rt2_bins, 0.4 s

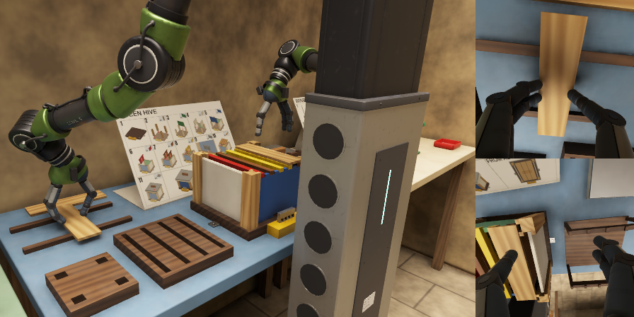R 294 -186 214, -1 1 -100, 2 -100 -1, 118, tips 0 -68 146, 12 67 147, -12 67 147. L 438 395 35, 0 2 -100, 4 -100 -2, 38, tips 0 28 145, 12 -27 147, -12 -27 147. Base. Camera -465 643 455, 71 -64 -29, -66 -75 3

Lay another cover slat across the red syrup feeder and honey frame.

0 128 128 128 128 128 128 18 128 128 128 128 128 128 128 128 128 128 128 139 128 128 128 208 128 128 129 128 128 128 128 128 128 128 128 128
